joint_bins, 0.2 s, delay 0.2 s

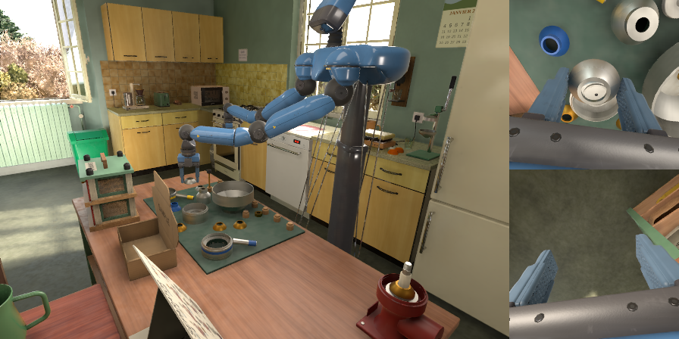R joints 51 50 50 0 -100 -51, 469 -698 943, 0 0 -100, 0 100 0, 94. L joints -14 55 39 0 -94 103, 699 63 940, 0 0 -100, -100 2 0, 58. Torso joints 693. Base. Camera 596 1376 1453, -14 -93 -34, -99 15 2

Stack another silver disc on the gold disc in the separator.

128 128 128 128 128 128 255 131 120 150 128 114 125 135 128 128 128 128
